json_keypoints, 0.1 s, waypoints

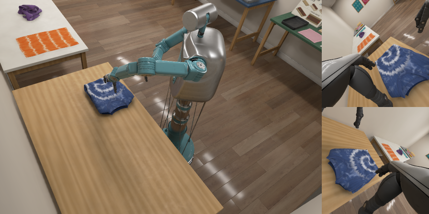R 373 -28 273, 0 0 -100, 93 -38 0, 96, tips 15 -12 123, 21 106 124, 4 107 125. L 549 142 307, 0 0 -100, -67 74 0, 96, tips 15 12 123, 21 -106 124, 4 -106 125. Base. Camera 241 1338 1504, -3 -67 -75, -99 -9 12
{"right": {"points": [372.2, -28.8, 392.6, 319.1, -6.4, 272.5, 426.5, -50.4, 272.8], "thumb": [14.6, -11.8, 123.0], "index": [21.5, 106.3, 124.0], "middle": [3.9, 106.9, 125.3]}, "left": {"points": [548.3, 141.6, 426.9, 509.7, 184.9, 306.9, 587.5, 98.9, 306.9], "thumb": [15.1, 12.3, 122.9], "index": [21.4, -105.8, 124.2], "middle": [4.2, -106.0, 125.5]}, "base": [0.0, 0.0, 0.000]}

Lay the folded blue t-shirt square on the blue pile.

{"done": true}
